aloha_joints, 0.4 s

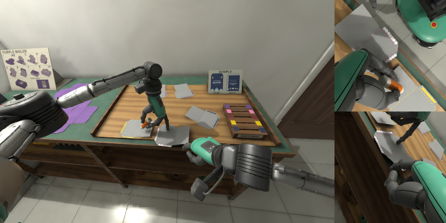R joints 76 44 -83 134 37 -67 48, 395 15 788, 6 2 -100, 70 71 6, 0, tips 33 78 95, 28 110 121, 5 40 64, -10 38 59, -22 37 55. L joints 90 47 -77 91 90 -103 -42, 485 244 828, -22 60 -77, 9 80 60, 12, tips 15 -31 124, 21 -59 127, 4 -58 126, -21 -140 103, -20 -37 55. Torso joints 159. Base. Head 18 29. Camera 189 28 1204, 69 27 -67, 30 -95 -7
[1.579, 0.817, -1.347, 1.594, 1.577, -1.799, -0.728, 0.12, 0.015, -0.031, 0.124, 0.021, -0.059, 0.127, 0.004, -0.058, 0.126, -0.021, -0.140, 0.103, -0.020, -0.037, 0.055, 1.326, 0.759, -1.450, 2.340, 0.651, -1.167, 0.832, 0.00, 0.033, 0.078, 0.095, 0.028, 0.110, 0.121, 0.005, 0.040, 0.064, -0.010, 0.038, 0.059, -0.022, 0.037, 0.055, 0.159, 0.000, 0.000, 0.000, 0.315, 0.511]

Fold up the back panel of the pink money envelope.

[1.580, 0.804, -1.357, 1.584, 1.572, -1.809, -0.726, 0.00, 0.017, -0.043, 0.121, 0.021, -0.051, 0.124, 0.004, -0.053, 0.123, -0.022, -0.141, 0.101, -0.020, -0.037, 0.055, 1.368, 0.797, -1.434, 2.228, 0.784, -1.029, 0.693, 0.00, 0.033, 0.078, 0.095, 0.029, 0.110, 0.121, 0.005, 0.040, 0.064, -0.010, 0.038, 0.059, -0.022, 0.037, 0.055, 0.158, 0.000, 0.000, 0.000, 0.315, 0.511]
